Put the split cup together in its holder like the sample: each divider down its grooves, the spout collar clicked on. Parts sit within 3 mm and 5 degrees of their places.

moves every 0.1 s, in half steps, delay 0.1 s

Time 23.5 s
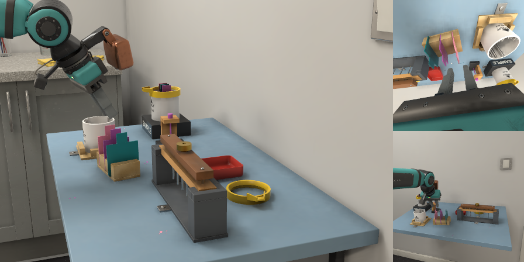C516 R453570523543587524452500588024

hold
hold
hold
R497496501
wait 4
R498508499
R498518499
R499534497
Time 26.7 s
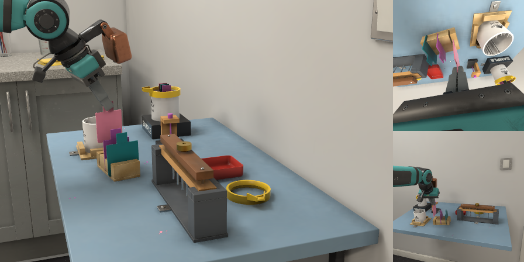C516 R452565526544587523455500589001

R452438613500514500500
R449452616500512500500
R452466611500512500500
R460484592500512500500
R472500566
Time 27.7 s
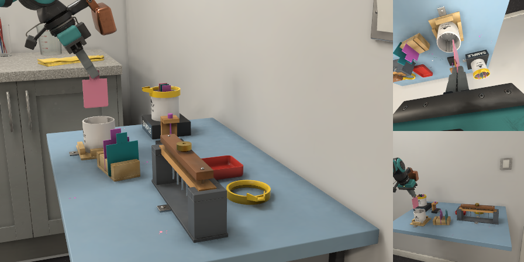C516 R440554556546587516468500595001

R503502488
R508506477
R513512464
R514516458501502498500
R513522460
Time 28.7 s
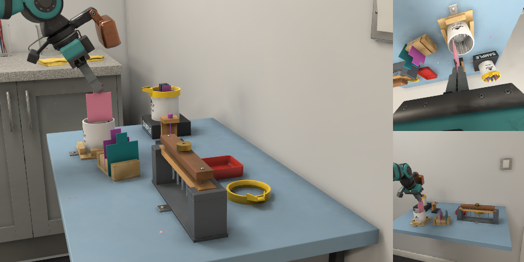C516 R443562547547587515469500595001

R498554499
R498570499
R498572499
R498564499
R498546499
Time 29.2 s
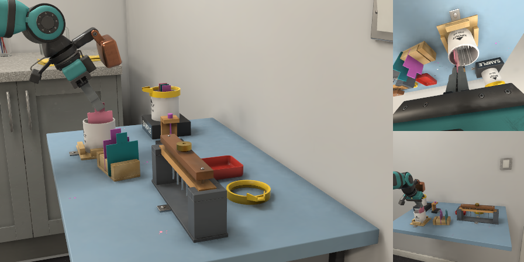C516 R443574547547587515469500595001

R498532499
R498518499
hold
hold
hold
R498498499
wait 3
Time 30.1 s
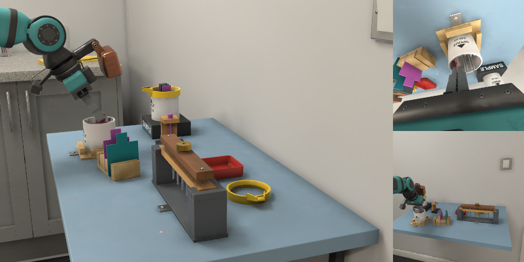C516 R443579547547587515469500595001

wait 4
R498498499500500500510
R498500499500500500508
R498502499
hold
hold
hold
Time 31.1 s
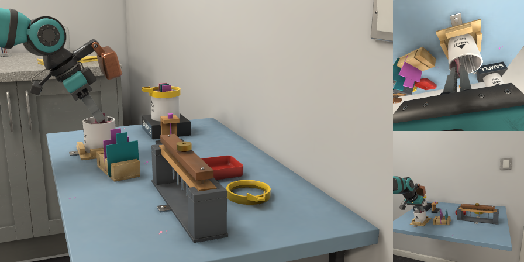C516 R443579547547587515469500595008

R498494499
R498484499
R498468499
R499446497500498500500
R503430488500496500500
R517426460500490500500
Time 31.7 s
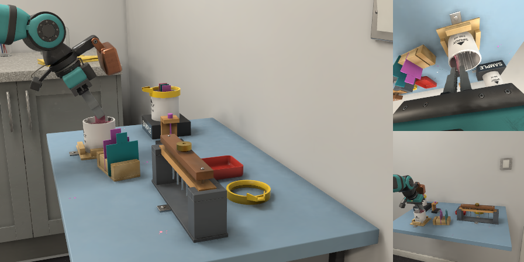C516 R443576547547587515469500595008

R533436425500486500516
R547456396501484498500
R555476380501486498500
R558490373501488498500
R559502373500488500500
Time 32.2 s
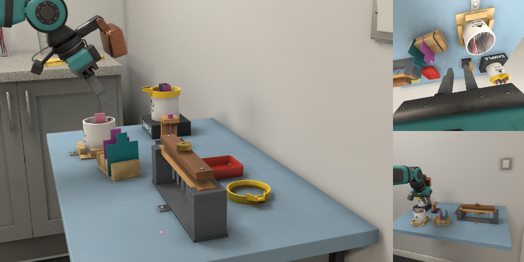C516 R450565533546587520461500592024

R554512379500488500500
R548520394498488499500
R533526422498490499500
R519526451
hold
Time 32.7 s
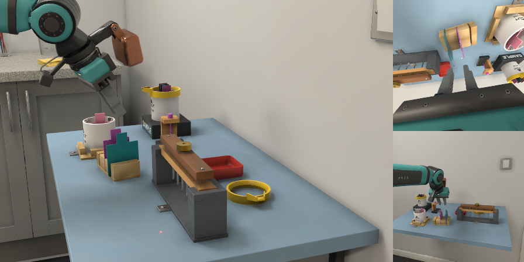C516 R461567510544587524453500588024

hold
R499502497500500500500
hold
hold
R499500502
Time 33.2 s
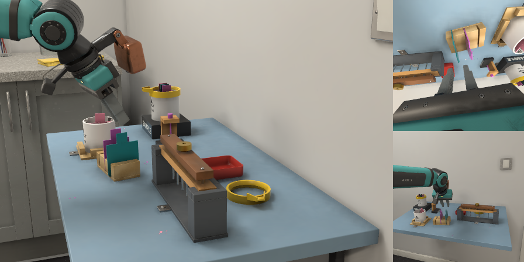C516 R462570507543587524452500588024

R499508502
R500520500
R500538500
R502548501
R500548500500498500500
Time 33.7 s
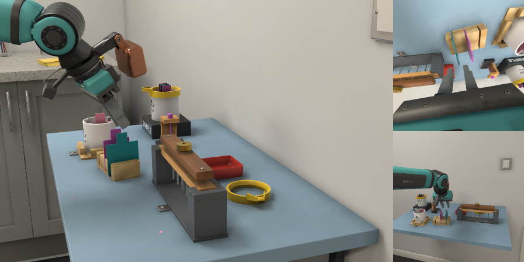C516 R462573508543587524452500588024

R500540500
R498526499
hold
hold
hold
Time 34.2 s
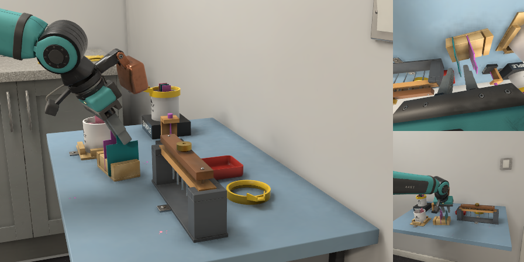C516 R462580508543587524451500587024

hold
R498498499500500500476
hold
hold
hold
R497492501
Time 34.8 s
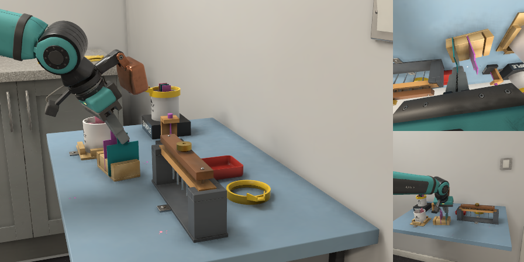C516 R462580508543587524451500587001

R497480501
R497460501
R499438502
R498418503500502500500
R495400507500506500500
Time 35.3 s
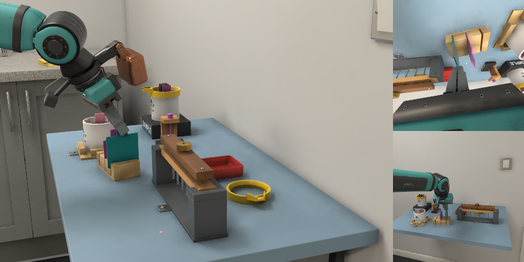C516 R462574508543587524451500587001

R489388519500508500500
R479384539500512500500
R467394565500512500500
R455416590500514500500
R447442608500512500500
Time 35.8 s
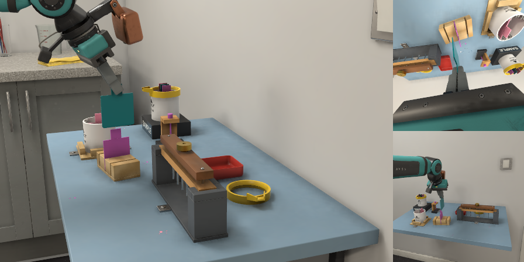C516 R458552516545587521458500591001

R440468620501512498500
R439490624501510498500
R438506626501510498500
R442524619500508500500
R448540606502508501500
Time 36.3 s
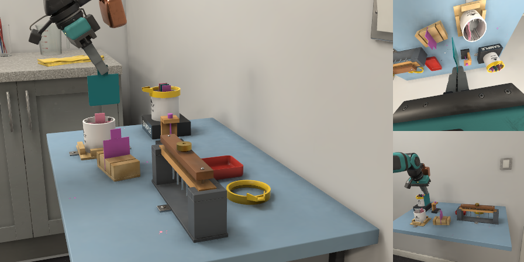C516 R448549538547587517465501594001

R460548580502506501500
R475548550
R485536524
hold
hold
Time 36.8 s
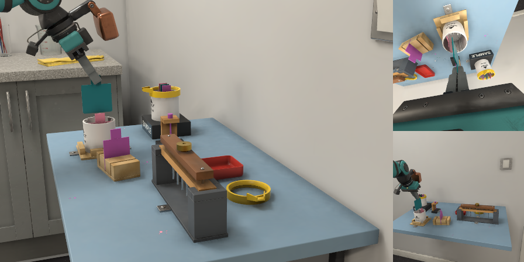C516 R442558551547587516468500595001

R498500499
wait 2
R500506500500502500500
R500516500
R500524500
R498528499
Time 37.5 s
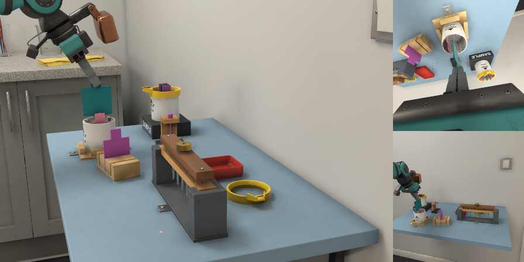C516 R442560552547587516468500595001

R498534499
R498540499
R498556499
R498570499
R498568499
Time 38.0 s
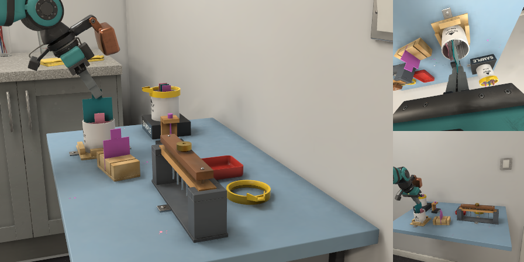C516 R442567552547587516469500595001

R498558499
R496542498
R498528499
R498516499
hold
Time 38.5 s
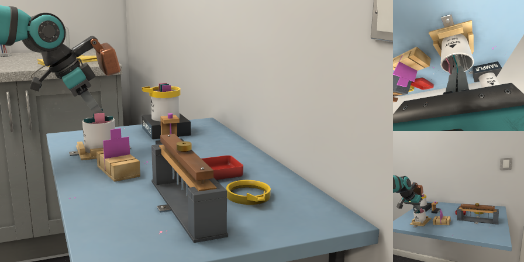C516 R442578552547587516468500595001

hold
hold
hold
R498498499500500500510
R498498499500500500508
hold
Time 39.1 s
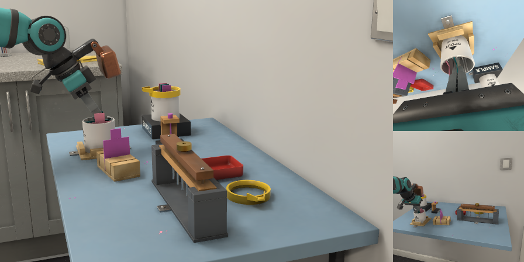C516 R442579552547587516468500595003

hold
R498496499
hold
R498490499
R498480499
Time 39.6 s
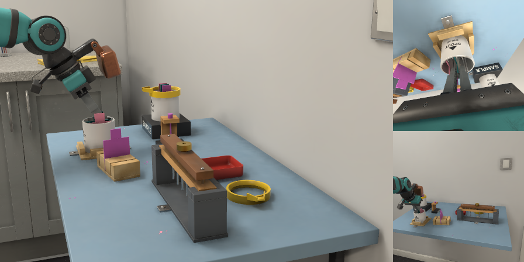C516 R442579552547587516468500595008

R498462499
R498442499500498500500
R505430483500494500500
R517428455500488500500
R532442422500484500516
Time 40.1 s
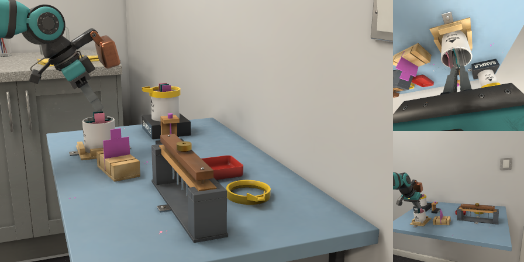C516 R442572551547587516468500595008

R543462399500484500500
R549480383500486500500
R552494378499488497500
R549506381499488497500
R547518391499488497500
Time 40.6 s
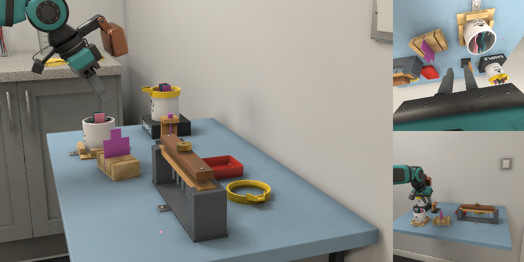C516 R450564533544587521458499591024

R536526412500488500500
R524528442
R512524467
hold
R499504494498500499500
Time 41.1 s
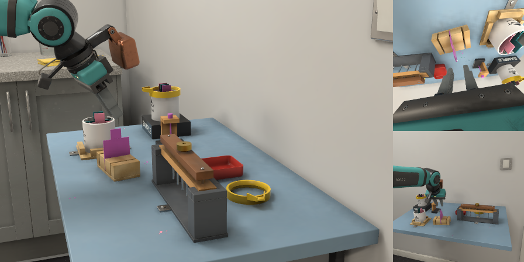C516 R457569516543587525452499587024

hold
hold
R498508499
R500520500
R501538498
R501548498
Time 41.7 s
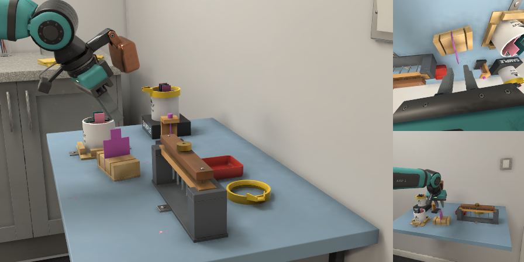C516 R458571516543587524452500587024

R499550497
R498540499
R498526499
hold
hold
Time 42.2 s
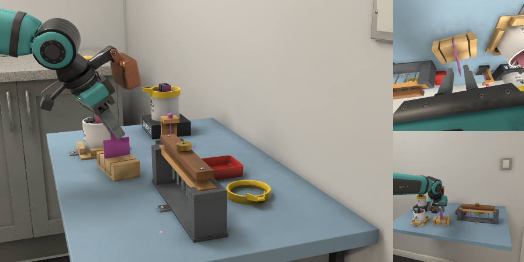C516 R458580515543587524452500587024

hold
R497498501
hold
R497498501500498500476
hold
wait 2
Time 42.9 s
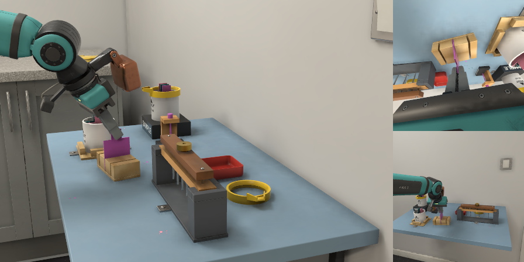C516 R458580516543587524451500587001

R498490499
R498478499
R498458499
R497436501
R495418511500504500500
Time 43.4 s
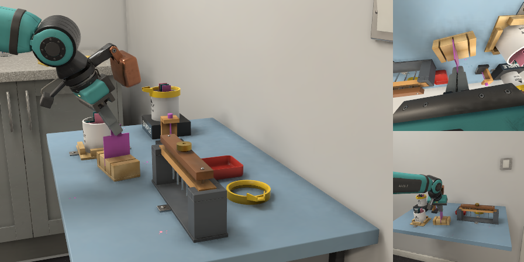C516 R458576515543587524451500587001

R485406529500510500500
R475404555500514500500
R460408582500514500500
R452420602500514500500
R447430615500514500500
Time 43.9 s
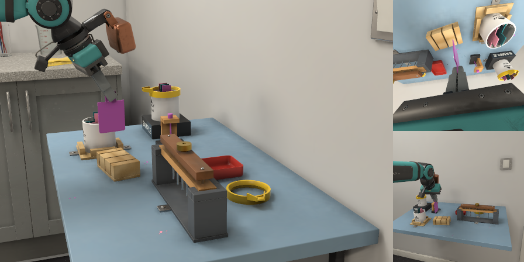C516 R453558527545587520458500591001

R445440620501514498500
R441452625501514498500
R444478617503514499500
R451516603502512501500
R465544574502508501500
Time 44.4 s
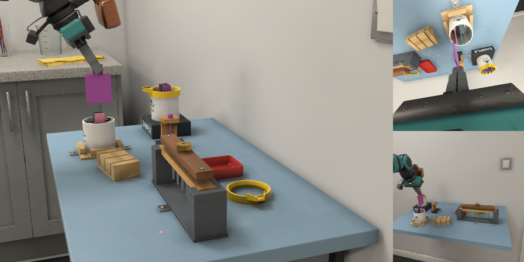C516 R443550548547587516467501594001

R478552545
R488540519
R493522506
hold
hold
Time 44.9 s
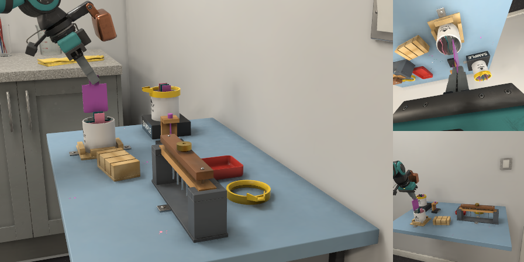C516 R440558556547587515469500595001

hold
R501506498
R503516497
R503526497
R501530498
R498534499
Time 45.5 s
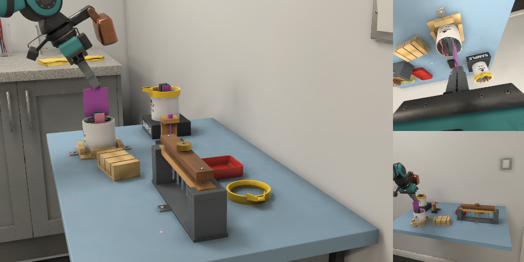C516 R440561556547587516469500595001

R498540499
R498554499
R498570499
R498570499
R498560499
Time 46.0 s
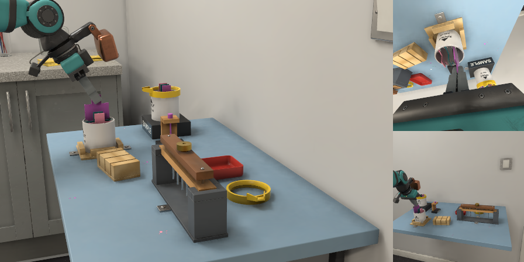C516 R440573556547587516469500595001

R498542499
R498530499
R498516499
hold
hold
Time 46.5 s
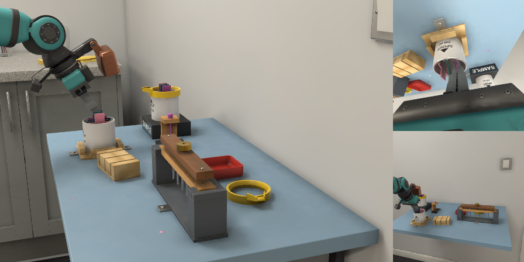C516 R440579556547587516469500595001

R498490499
R498476499
R498452499
R498430499
R498412499
R498408499
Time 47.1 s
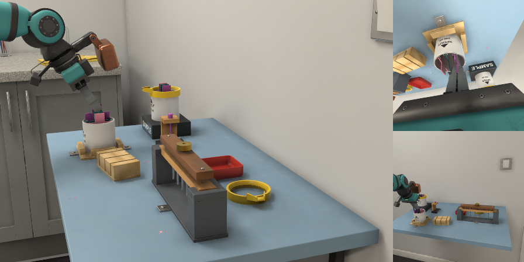C516 R440574556547587516469500595001

R498418499
R498436499
R498462499
hold
hold
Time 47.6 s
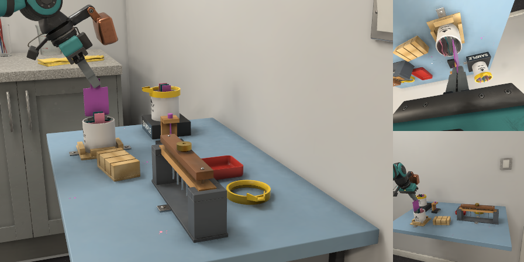C516 R440559556547587516469500595001

hold
hold
R498484499
R501470494
R510454472500492500500
R521450441498484499500
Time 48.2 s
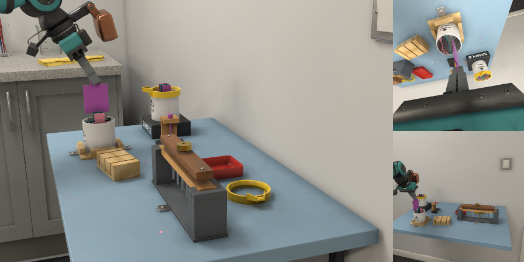C516 R440557556547587515469500595001

R534466408498480499500
R543490383500480500500
R548522374501482498500
R548548378501482498500
R538574397499486497500
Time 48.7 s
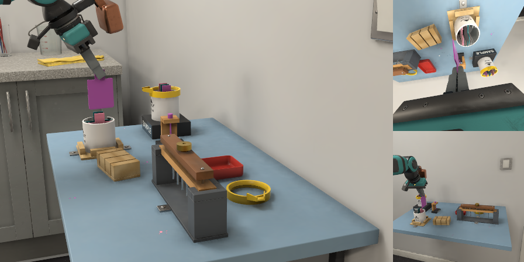C516 R447553539545587521458500591001

R528590423498490499500
R516584453
R507564476
R499536490
hold
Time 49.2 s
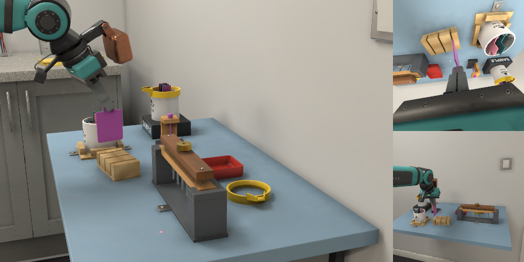C516 R453568524544587524452500587001

R498504499
hold
hold
R500500500
R500502500
R500506500
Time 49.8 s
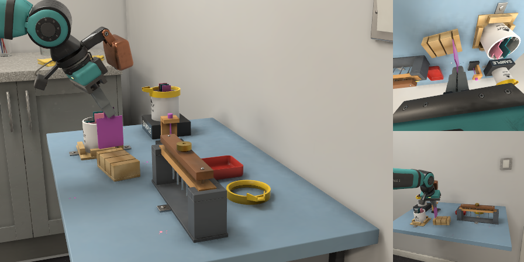C516 R453570524544587524452500588001

R500510500
R498512499
R498514499
R498512499
R498514499
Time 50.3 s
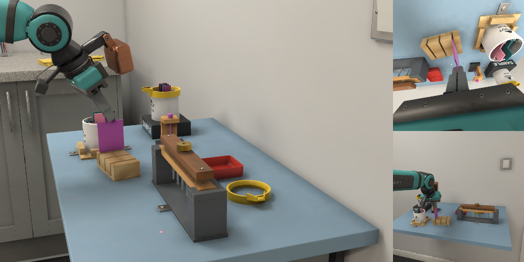C516 R454573524544587524452501588001

R498514499
R498514499
R497512501
R497512501
R497512501
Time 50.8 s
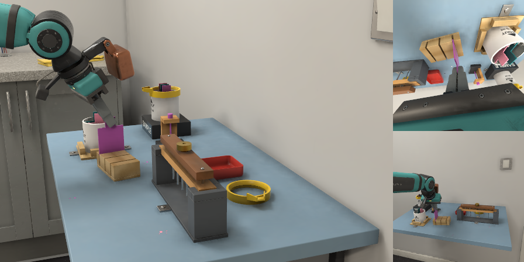C516 R454576524544587524452500588001

R498514499
R498514499
R498512499
R498510499
R498508499
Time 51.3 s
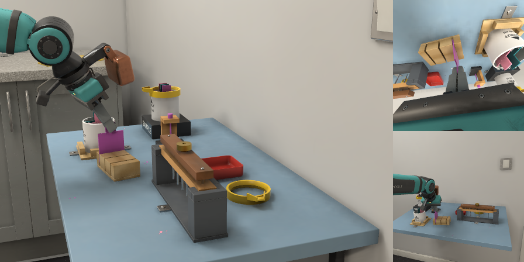C516 R454579524544587524452500588001

R498506499
hold
hold
hold
R497500501
R497502501500502500510
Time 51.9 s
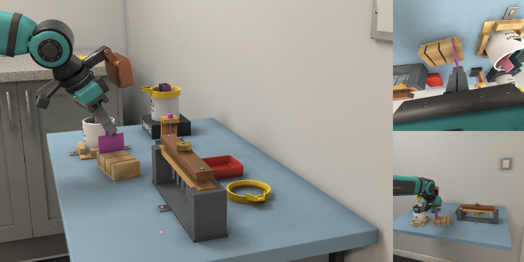C516 R454580523544587524452500588001

R497502501500502500508
hold
hold
hold
R500496500
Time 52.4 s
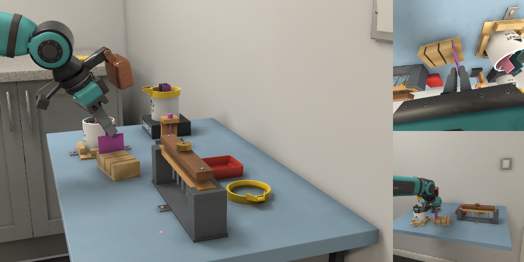C516 R453581524544587523452500588008

R500494500
R498484499
R498474499
R497452501
R497436505500502500500
R486426524500510500500
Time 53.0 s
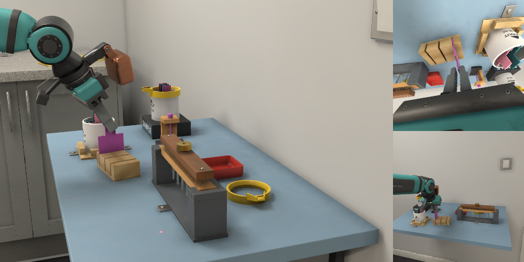C516 R454578524544587523453500588008

R476428551501516498500
R463448581501520498500
R454472600501520498500
R451498603500520500500
R455514594502518501500
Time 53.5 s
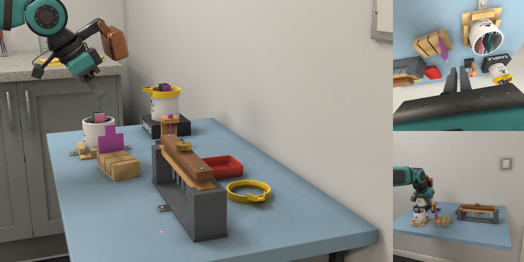C516 R449566534546587519461501592008

R467524566
R480526539502506501500
R490520518
hold
hold
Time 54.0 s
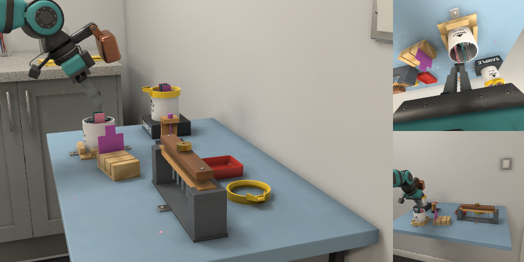C516 R443570547547587515469500595008

hold
hold
R498508499
R498520499501498498500
R498530499
R498536499
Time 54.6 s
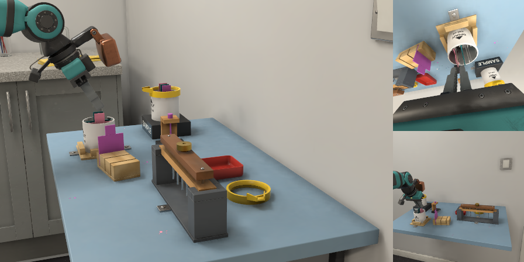C516 R443572548547587516469500595008

R498534499
R498530499
R498520499
hold
hold
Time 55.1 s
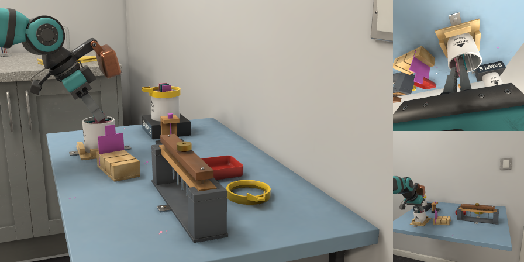C516 R443579548548586516468500595008

hold
hold
R498498499500500500492
hold
hold
hold
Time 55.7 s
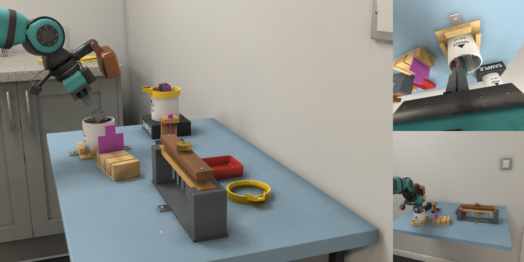C516 R443579547548586516468500595001

R498492499
R498482499
R498464499
R498444499
R498424499
R498410499
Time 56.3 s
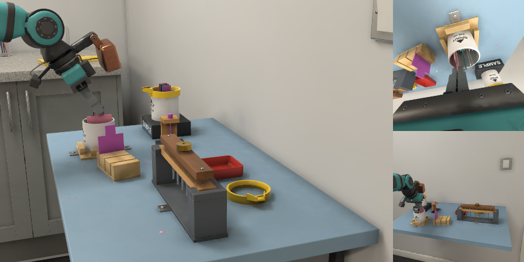C516 R443573547548586516468500595001

R497402501
R497400501
R494410513
R487428529
R483462543
